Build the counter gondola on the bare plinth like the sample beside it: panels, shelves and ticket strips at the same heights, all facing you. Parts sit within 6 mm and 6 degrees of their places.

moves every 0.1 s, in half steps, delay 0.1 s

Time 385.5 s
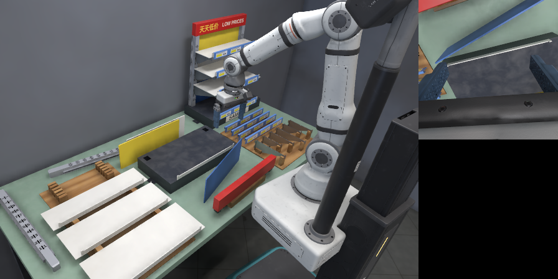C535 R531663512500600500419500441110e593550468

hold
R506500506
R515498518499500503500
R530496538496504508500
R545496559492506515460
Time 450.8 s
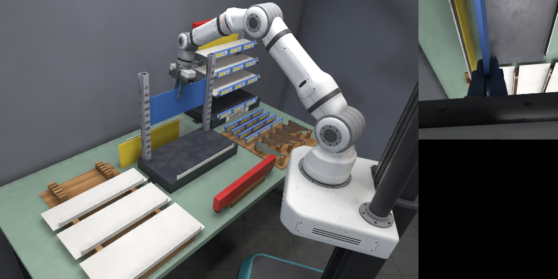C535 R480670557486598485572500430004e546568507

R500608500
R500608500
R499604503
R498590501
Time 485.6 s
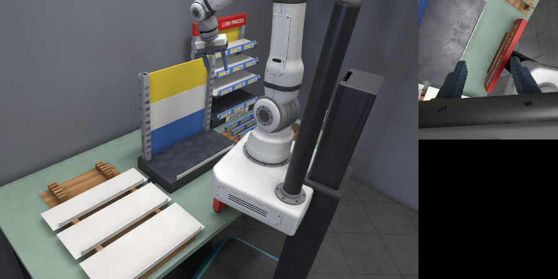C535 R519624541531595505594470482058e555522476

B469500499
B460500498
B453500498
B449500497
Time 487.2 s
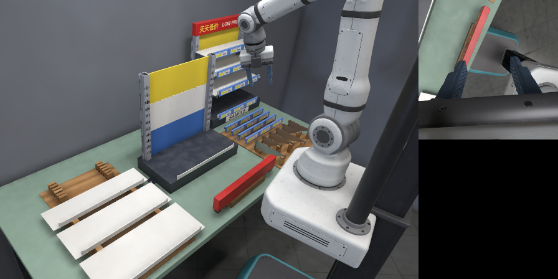C535 R557624518531595504594471481058e592522454

R500516500499494496500 B500500500
R501534502496488495500
R501558508496474493500
R503576516497460491500
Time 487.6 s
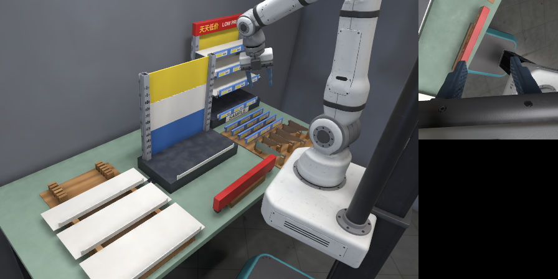C535 R557628518533594505594468487058e589523457

R503586520499442490500
R502586525499432492500
R501582523500426494500
R503578520498426494500
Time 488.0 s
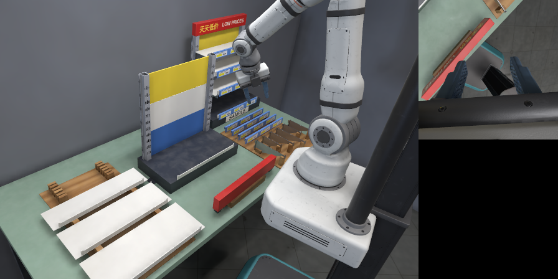C535 R558645523534592517589462526058e582525465

R506574513495426491500
R509572508492428488500
R513572502489428485500
R516572499487428481500
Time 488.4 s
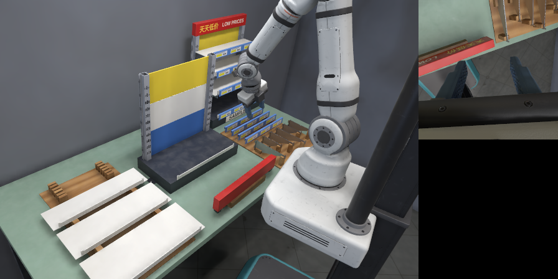C535 R559661525529591529561459568058e575529472

R522568497486430477500
R521566495486432477500
R521566493483432476500
R518566490483430476500
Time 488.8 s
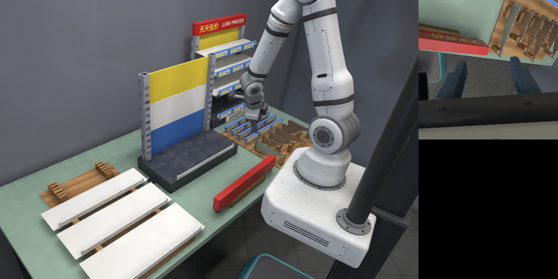C535 R563675524527590533515462591058e567535482

R513566487482430477500
R507568483480432479500
R504574473479432482500
R498578463477434482500
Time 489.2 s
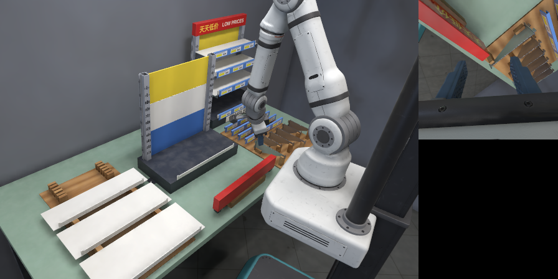C535 R566689521525591533465476591058e558544493

R498578450475440483500
R498572446476450485500
R501556453482464489500
R501538466487478494500
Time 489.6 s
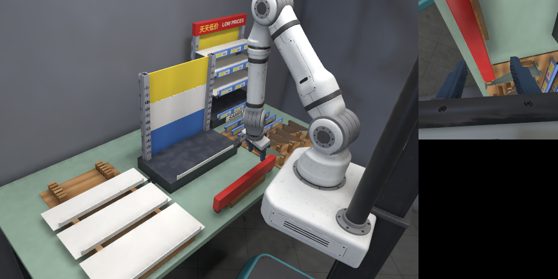C535 R565704511523593527431496572058e547557499

R502518480492490496500
hold
R500500500500500500500
hold
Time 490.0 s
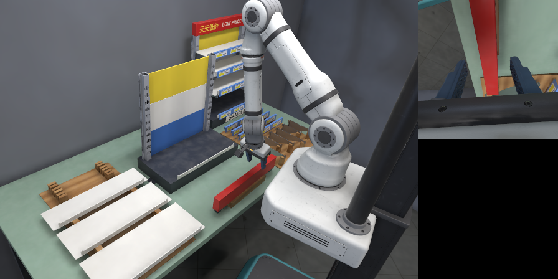C535 R565708507524594525426501567058e544559500

hold
hold
R494508496499500503500
R488520489495500504500
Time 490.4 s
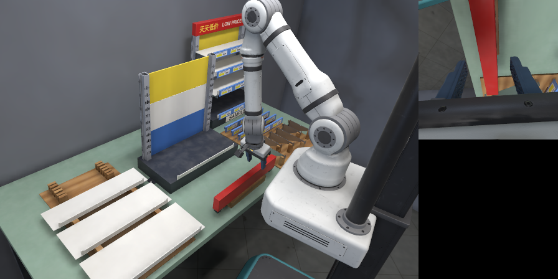C535 R565708507523594525426500567058e544560500

R480536479492500507500
R474546473491500510500
R473550469491500510500
R475546470490500508500
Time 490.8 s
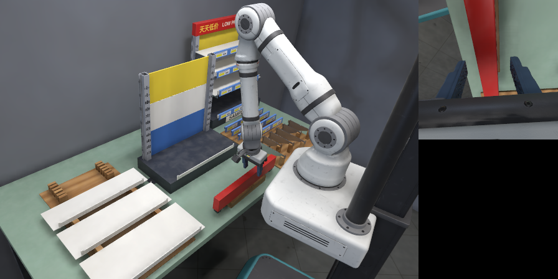C535 R560717502518597519426500567058e538568502

R482536477492500507500
R489524485494500506460
R496510493497500503460
R499502498500500500460
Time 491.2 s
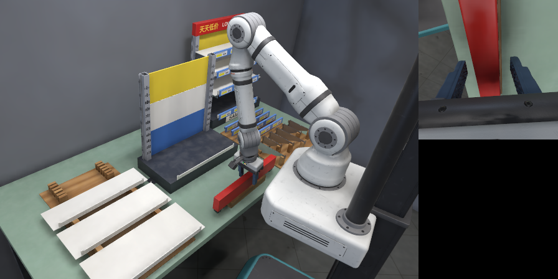C535 R558722499514598515426501567050e535573503

R498500501500500500460
R500500500500500500460
hold
hold
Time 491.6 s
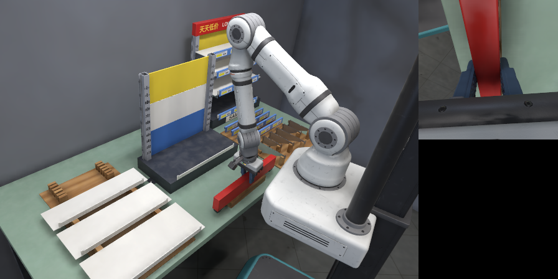C535 R558722499515598515426501567028e535573503

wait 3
R500494500
R499484503
R495470510503502503500
R488454521506506506500
